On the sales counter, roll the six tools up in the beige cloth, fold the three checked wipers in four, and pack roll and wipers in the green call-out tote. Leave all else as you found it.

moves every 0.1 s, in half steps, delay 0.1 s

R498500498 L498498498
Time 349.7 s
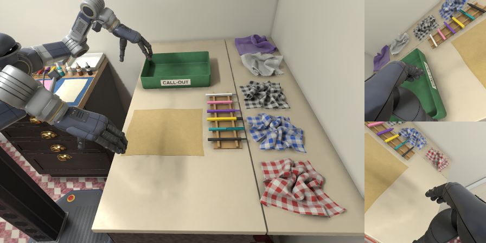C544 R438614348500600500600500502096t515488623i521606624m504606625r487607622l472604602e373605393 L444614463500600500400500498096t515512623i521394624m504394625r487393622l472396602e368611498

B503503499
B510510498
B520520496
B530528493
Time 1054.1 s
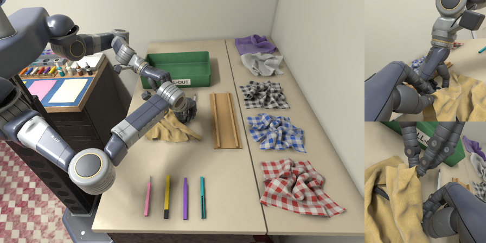C544 R489657413500600500530500596000t515542623i520555625m504556625r487551622l472553609e438614326 L474638426532586459416546531000t517460625i523447627m508450626r488453622l473451609e412621529

hold
hold
hold
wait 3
R498506498
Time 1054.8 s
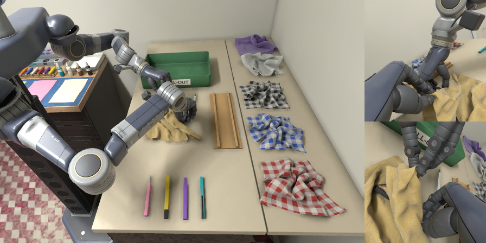C544 R489657413500600500530500596000t515542623i520555625m504556625r487551622l472553609e438614326 L474638426532586459416546531000t517460625i523447627m508450626r488453622l473451609e412621529

R498508498
hold
R498510498
hold
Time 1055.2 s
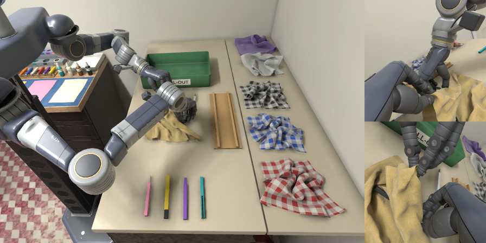C544 R489657413500600500530500596000t515542623i520555625m504556625r487551622l472553609e438614326 L474638426532586459416546531000t517460625i523447627m508450626r488453622l473451609e412621529

hold
hold
hold
L496500500
L494500502502502502500
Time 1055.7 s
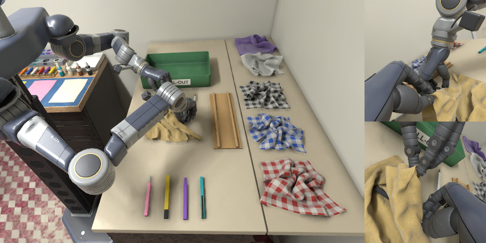C544 R489657413500600500530500596000t515542623i520555625m504556625r487551622l472553609e438614326 L474638426532586459416546531000t517460625i523447627m508450626r488453622l473451609e412621529

L492500502504504504500
L488498504506504504500
L484498503506504506500e504466508
L482500505506504506500e502462508
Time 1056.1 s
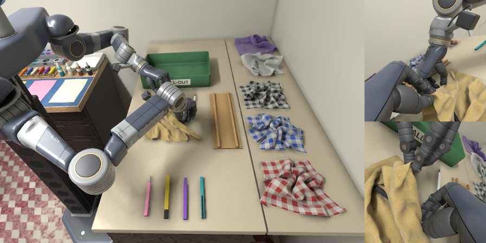C544 R489657413500600500530500596000t515542623i520555625m504556625r487551622l472553609e438614326 L472638427528588462416542534000t517460625i523447627m508450626r488453622l473451609e412617530

L482500505508506506500e502464506
L482500505508506508500e502464506
L482500505508506508500e502466504
L480498505508506508500e500466506
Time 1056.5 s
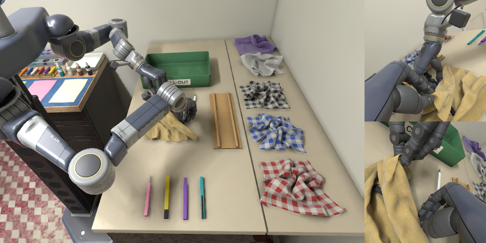C544 R489657413500600500530500596000t515542623i520555625m504556625r487551622l472553609e438614326 L468639428521591465415535540000t517460625i523447627m508450626r488453622l473451609e412609532

L480498505508506506500e500462504
L480500503508506506500
L482500503508506508500
L482500505506506508500
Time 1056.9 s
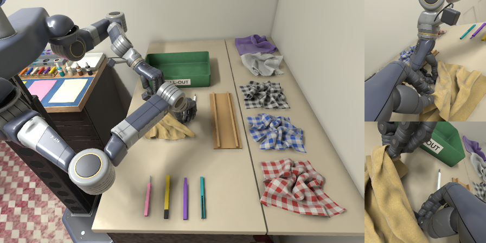C544 R489657413500600500530500596000t515542623i520555625m504556625r487551622l472553609e438614326 L463639430515594470415528545000t517460625i523447627m508450626r488453622l473451609e412602533

L484500505506504506500
L486498503506504504500
L490498502504504504500
hold
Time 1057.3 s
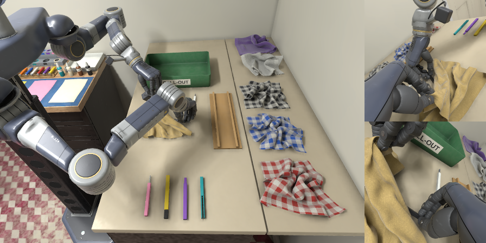C544 R489657413500600500530500596000t515542623i520555625m504556625r487551622l472553609e438614326 L460639431510596474416522549000t517460625i523447627m508450626r488453622l473451609e411597533

L498500500502500502500
hold
L498500498500500500500
hold
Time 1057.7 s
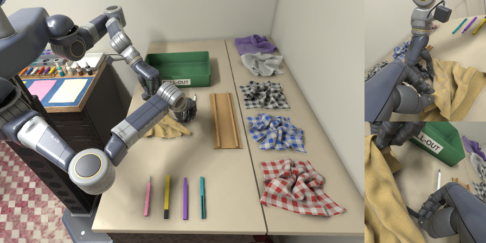C544 R489657413500600500530500596000t515542623i520555625m504556625r487551622l472553609e438614326 L460639431508596475416520550000t517460625i523447627m508450626r488453622l473451609e411595533

hold
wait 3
L500500498
hold
hold
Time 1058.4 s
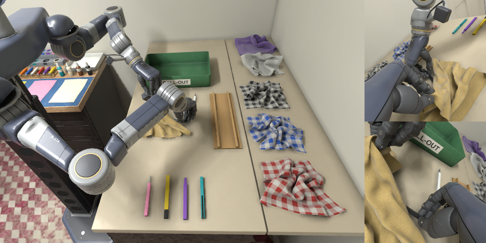C544 R489657413500600500530500596000t515542623i520555625m504556625r487551622l472553609e438614326 L460639431508596474416520550000t517460625i523447627m508450626r488453622l473451609e412596533

hold
L496500500
L494498502502502502500
L490498502
L488498502504502504500
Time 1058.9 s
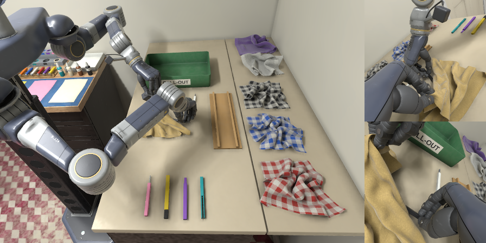C544 R489657413500600500530500596000t515542623i520555625m504556625r487551622l472553609e438614326 L459639431507597475416519550000t517460625i523447627m508450626r488453622l473451609e411595533

L484498503504504506500
L480496503504506506500
L478496503504506506500
L480498503504504506500e496478498
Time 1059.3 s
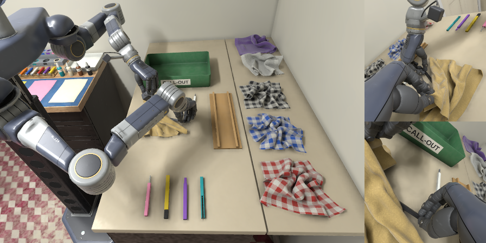C544 R489657413500600500530500596000t515542623i520555625m504556625r487551622l472553609e438614326 L455639432503597478417514553000t517460625i523447627m508450626r488453622l473451609e410593534

L480498503506504506500e498480500
L478496503506506506500e496486502
L480496505504506506500e492488502
L480498505504504506500
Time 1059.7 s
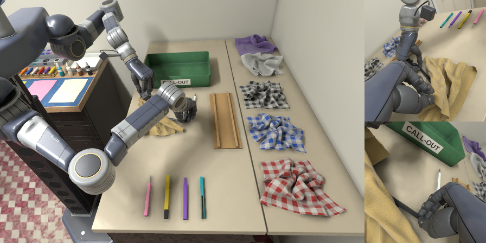C544 R489657413500600500530500596000t515542623i520555625m504556625r487551622l472553609e438614326 L450638433497598481418508557000t517460625i523447627m508450626r488453622l473451609e408588534

L480498503506504506500
L482496503506504506500
L484496503504504506500
L484498501502504504500
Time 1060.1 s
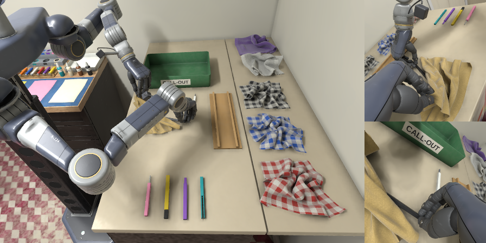C544 R489657413500600500530500596000t515542623i520555625m504556625r487551622l472553609e438614326 L446638434492599485420503559000t517460625i523447627m508450626r488453622l473451609e408586534

L488500502502502504500
hold
L496498500
hold
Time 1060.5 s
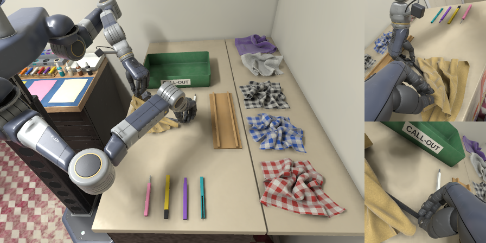C544 R489657413500600500530500596000t515542623i520555625m504556625r487551622l472553609e438614326 L444638435489598486420500560000t517460625i523447627m508450626r488453622l473451609e407586534

hold
L500500498
hold
L500504498
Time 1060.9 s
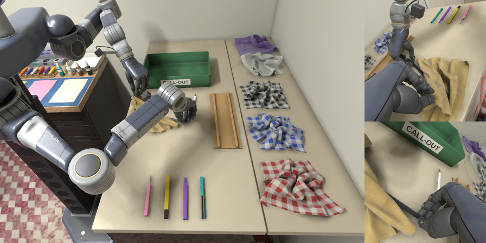C544 R489657413500600500530500596000t515542623i520555625m504556625r487551622l472553609e438614326 L444638435490598486420500560000t517460625i523447627m508450626r488453622l473451609e407586534

L502508498502500500500
L506512496
L508518494502498498500
L512522494
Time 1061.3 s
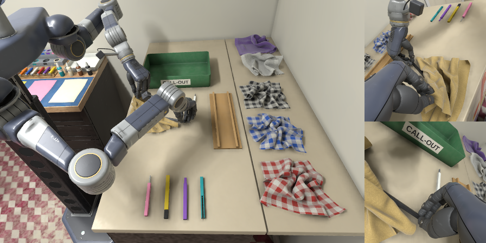C544 R489657413500600500530500596000t515542623i520555625m504556625r487551622l472553609e438614326 L445640435490599487420500560000t517460625i523447627m508450626r488453622l473451609e409586534

L514526495502498498500e518504493
L514528493502496498500
L514526493502496498500
L512524494
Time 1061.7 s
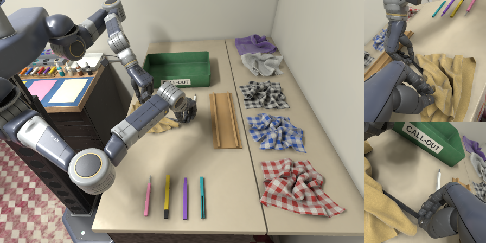C544 R489657413500600500530500596000t515542623i520555625m504556625r487551622l472553609e438614326 L449646433491599488419500558000t517460625i523447627m508450626r488453622l473451609e413588532

L510520494502498498500
L506514496
L504508496
hold
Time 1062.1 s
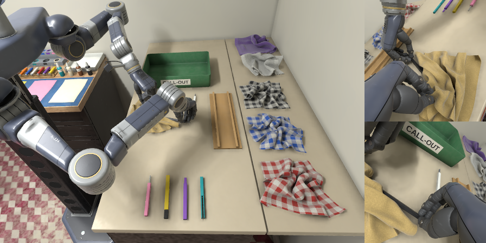C544 R489657413500600500530500596000t515542623i520555625m504556625r487551622l472553609e438614326 L451650432492599489418500557000t517460625i523447627m508450626r488453622l473451609e416590530

hold
hold
L498500500t503465480i496522489m497509494r499498500l499499500
Lt501484492i498504498m497499498r499489501l498492501
Lt499508499i499489500m497485500r499480500l498482501
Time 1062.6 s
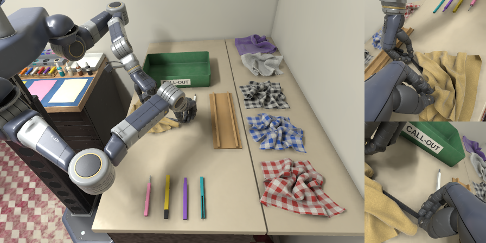C544 R489657413500600500530500596000t515542623i520555625m504556625r487551622l472553609e438614326 L451650432492599489418500557000t517459625i523447627m506450626r487452622l472450609e417591530

Lt499518500i499484499m499485500r499480500l500482500
Lt499521501i499484499m499484500r501486499
Lt499515501i499489499m499489500l501493499
Lt500505500i500496500m499494500l501495499
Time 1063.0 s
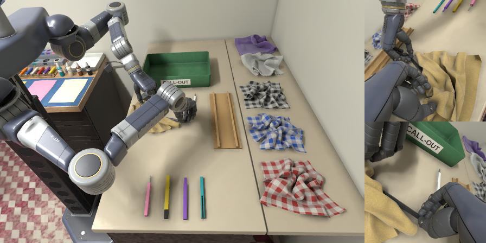C544 R489657413500600500530500596000t515542623i520555625m504556625r487551622l472553609e438614326 L451650432492599489418500557029t515476624i521431626m504433625r487431622l472432610e417591530

Lt500499500m500498500
Lt500499500i500501500
hold
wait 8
L500498502502498500500
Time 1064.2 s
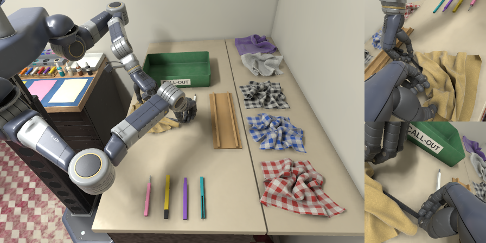C544 R489657413500600500530500596000t515542623i520555625m504556625r487551622l472553609e438614326 L451650432492599489418500557033t515477624i521429625m504429625r488430622l472427609e417591530

L500496506
L500492510502498498500
L499490516502498496500
L499490522504498496500e480484509
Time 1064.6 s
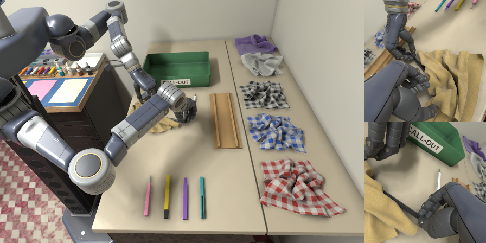C544 R489657413500600500530500596000t515542623i520555625m504556625r487551622l472553609e438614326 L452649435494599490417500556033t515477624i521429625m504429625r488430622l472427609e414589531

L501488524506496498500e482478507
L499486526506494498500e478480509
L495486528504494496500e470482511
L487488528504494496500e467486513
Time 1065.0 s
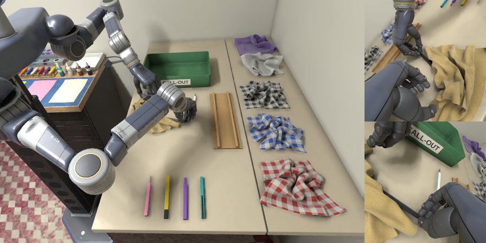C544 R489657413500600500530500596000t515542623i520555625m504556625r487551622l472553609e438614326 L451646441496600494415500553033t515477624i521429625m504429625r488430622l472427609e409585534

L483490527506494496500
L481492529506494498500
L479492527506494498500
L481494523504494498500
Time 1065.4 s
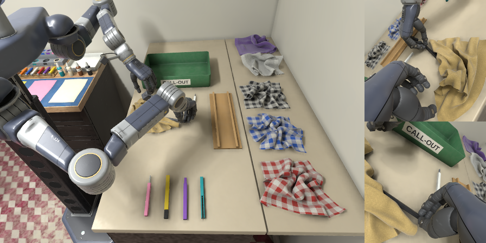C544 R489657413500600500530500596000t515542623i520555625m504556625r487551622l472553609e438614326 L448644447498600498413500549033t515477624i521429625m504429625r488430622l472427609e403583536

L483496519504494498500e476510509
L487496514e484520507
L492496508502498498500e492522506
hold
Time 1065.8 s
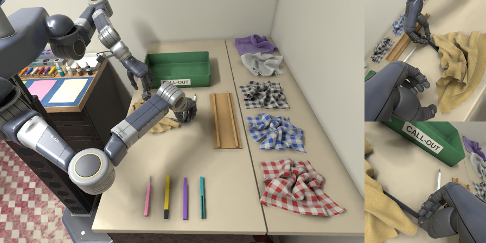C544 R489657413500600500530500596000t515542623i520555625m504556625r487551622l472553609e438614326 L445643451500600500411500546033t515477624i521429625m504429625r488430622l472427609e396584538

hold
hold
L498504498i500499500m500499500r500499500l500499500
L498508498500498502500
L498514496500494502500
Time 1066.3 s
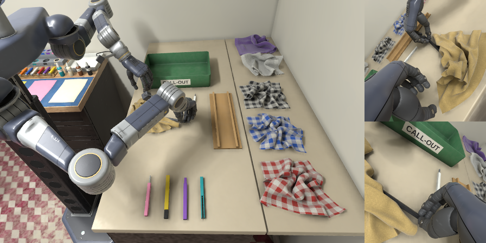C544 R489657413500600500530500596000t515542623i520555625m504556625r487551622l472553609e438614326 L445644451500600500411500546033t515477624i521429625m504429625r488429622l472427609e396586538

L498520494500492500500
L496526492500494500500
L496528492500494502500
L496528494500494502500
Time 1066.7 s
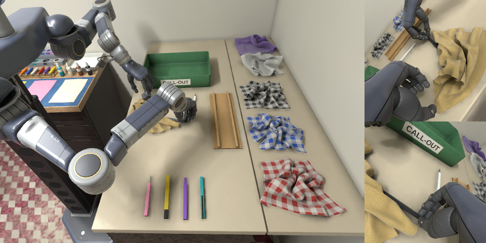C544 R489657413500600500530500596000t515542623i520555625m504556625r487551622l472553609e438614326 L445648450499600500409499542034t515477624i521428625m504428625r488429622l472427609e400589537

L498524496500496500500e516512495
L498520498
L498518498
L498516498
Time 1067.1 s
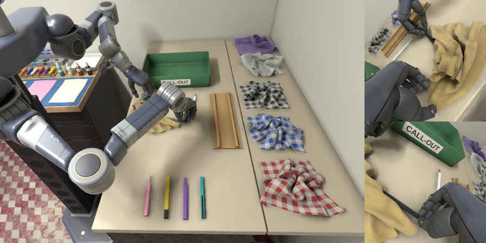C544 R489657413500600500530500596000t515542623i520555625m504556625r487551622l472553609e438614326 L444654450499600500408499539034t515477624i521428625m504428625r488429622l472427609e404593537

L498512500
L498508500
L500504500
L500502498
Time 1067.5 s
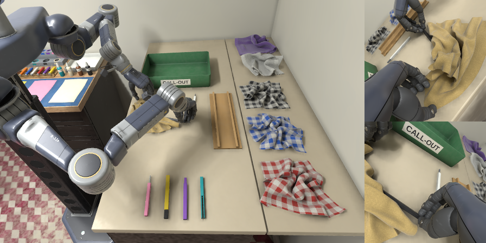C544 R489657413500600500530500596000t515542623i520555625m504556625r487551622l472553609e438614326 L444657450499600500408499539034t515477624i521428625m504428625r488429622l472427609e404595537

hold
hold
hold
L498500500
L498502500
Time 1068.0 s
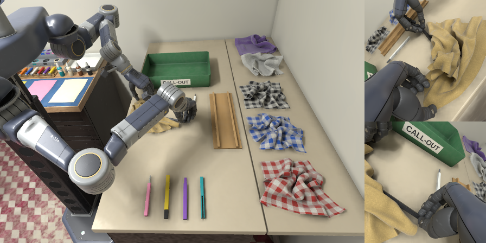C544 R489657413500600500530500596000t515542623i520555625m504556625r487551622l472553609e438614326 L444657449499600500408499539034t515477624i521428625m504428625r488429622l472427609e404595537

L498504500
hold
L500502498
hold
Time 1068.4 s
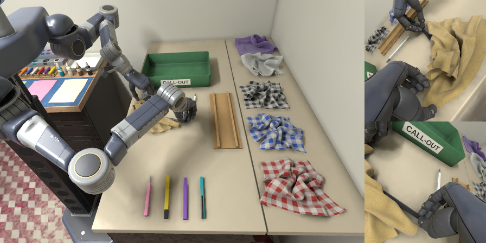C544 R489657413500600500530500596000t515542623i520555625m504556625r487551622l472553609e438614326 L444658450499600500408499539034t515477624i521429625m504428625r488429622l472427609e404596537

L498502500
hold
hold
Lt500495500i500504500m500504500r500504500l500505500
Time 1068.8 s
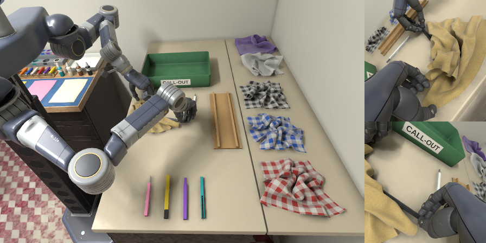C544 R489657413500600500530500596000t515542623i520555625m504556625r487551622l472553609e438614326 L444658449499600500408499539034t515477624i521429625m504428625r488429622l472427609e404596537

L498504498i500505500r500505500
Lt500495500m500505500r500505500l500505500
Lt500495500i500505500m500505500r500505500l500505500
Lt500496500i500504500r500505500l500505500
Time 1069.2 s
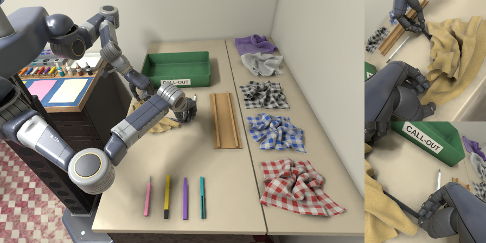C544 R489657413500600500530500596000t515542623i520555625m504556625r487551622l472553609e438614326 L444658449499600500408499539025t515472624i521433625m504433625r488434622l472432609e404596537

Lt500496500i500504500m500505500r500505500l500505500
Lt500496500i500504500m500505500r500505500l500505500
Lt500496500i500504500m500505500r500505500l500505500
Lt500495500i500504500m500505500r500505500l500505500
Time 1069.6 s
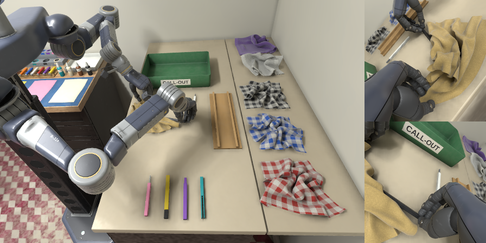C544 R489657413500600500530500596000t515542623i520555625m504556625r487551622l472553609e438614326 L444658449499600500408499539014t515468625i521438625m504439625r488440622l472438609e404596537

Lt500495500i500504500m500505500r500505500l501505500
Lt500495500i500504500m500505500r500505500l501505500
Lt500495500i500504500m500505500r500505500l500505500
Lt500494499i500504500m500505500r500505500l500505500
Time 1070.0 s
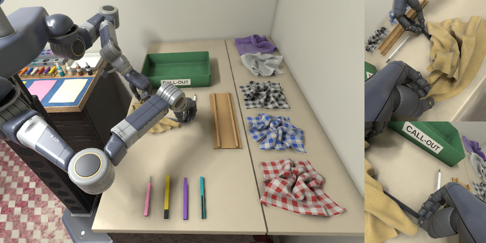C544 R489657413500600500530500596000t515542623i520555625m504556625r487551622l472553609e438614326 L444658449499600500408499539004t515463625i521444625m504445625r488446622l473445609e404596537

L500504500t500493499i500504500m500505500r500505500l500505500
Lt500493499i500504500m500505500r500505500l500505500
Li500504500m500506500
L498504502502498500500t500498499i500505499
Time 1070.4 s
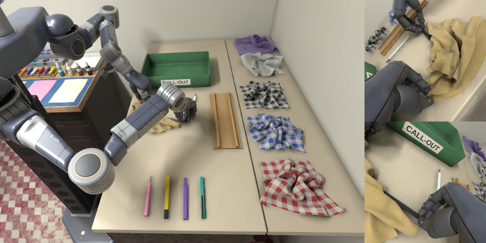C544 R489657413500600500530500596000t515542623i520555625m504556625r487551622l472553609e438614326 L444657449499600500408499539000t515461625i521447626m504449626r488452622l472451609e404596537

Li500506499
Li500506499m500502499
Lt501481494i499508497m501505497
Lt503467486i498514493m501509495
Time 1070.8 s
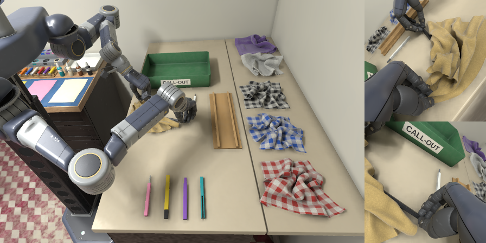C544 R489657413500600500530500596000t515542623i520555625m504556625r487551622l472553609e438614326 L444658449499600500408499538000t516463625i521449626m504451626r488453622l472451609e404596536

Lt505457477i498520489m501512493
R498510498
hold
hold
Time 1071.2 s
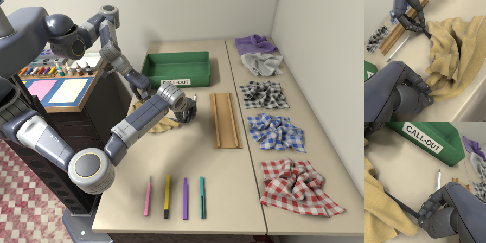C544 R489657413500600500530500596000t515542623i520555625m504556625r487551622l472553609e438614326 L444658450499600501408499538000t516460625i520448626m505451626r488453622l472451609e404596536

L498504498
hold
hold
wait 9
R500508500498504500500
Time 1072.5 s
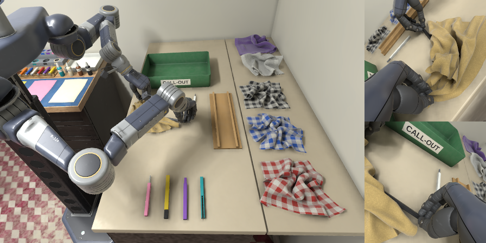C544 R489657413500600500530500596000t515542623i520555625m504556625r487551622l472553609e438614326 L444658450499600500408499538000t516460625i521448626m506451626r488453622l472451609e404596536

R502506502498506500500
R504504504500508500500
R506504506500512500500
R504506510498514500500
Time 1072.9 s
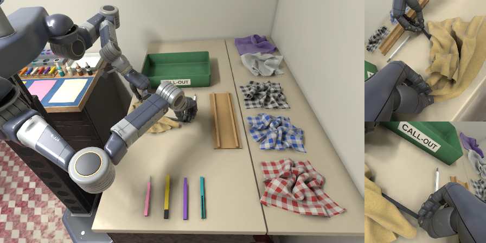C544 R490657414500600500535500594000t516543623i520555625m504555625r487551622l472553609e438614326 L444658450499600500408499538000t516460625i521448626m506451626r488453622l472451609e404596536

R499506514498516500500
R495504518500516500500
R493504518500514500500
R493504518500514500500
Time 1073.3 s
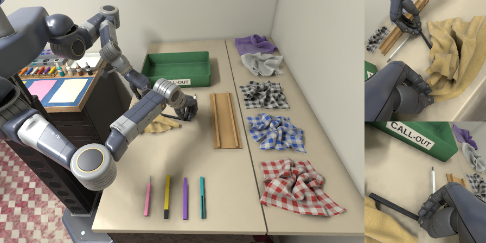C544 R490657418500600499546501589000t515543623i520555625m504555625r487551622l472553609e439612328 L444658449499600500408499538000t516460625i521448626m506451626r488453622l472451609e404596536

R491504520500512500500
R489504522500512500500
R489504520500510500500
R489504520500508500500
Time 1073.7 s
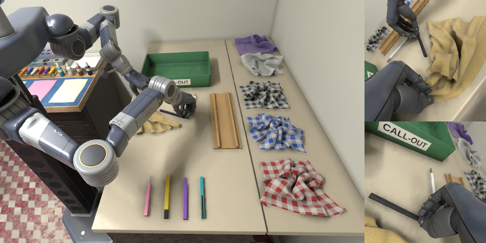C544 R488657422500600499554501584000t515543623i520555625m504555625r487551622l472553609e441611330 L444658450499600500408499538000t516460625i521448626m506451626r488453622l472451609e404596536

R489504520500508500500
R487504520500508500500
R489504516500506500500
R489504514500504500500
